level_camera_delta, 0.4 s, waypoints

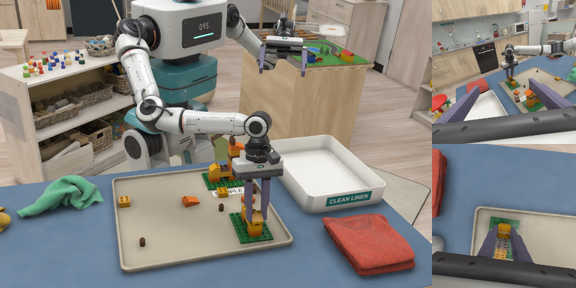R 142 709 896, 5 98 -19, -97 1 -23, 31. L 240 434 1323, -14 34 -93, -99 1 15, 128. Base. Camera 783, 2 48 88, 100 -4 0

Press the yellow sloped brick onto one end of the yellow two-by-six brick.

R500503501500500501469 L500500500 B500500500
